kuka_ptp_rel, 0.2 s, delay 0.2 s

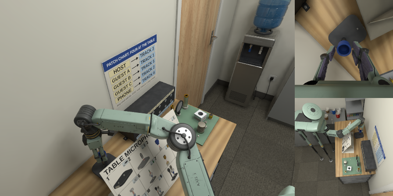R joints 33 118 -88 77 -63 98 159, 776 89 133, 0 0 -100, -92 39 0, 50. Torso joints 602. Base. Camera 266 166 828, 62 -45 -64, -62 -78 -6

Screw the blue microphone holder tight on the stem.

PTP_REL {A1 0.08, A2 -1.90, A3 2.44, A4 0.46, A5 -2.35, A6 1.44, A7 -22.13}
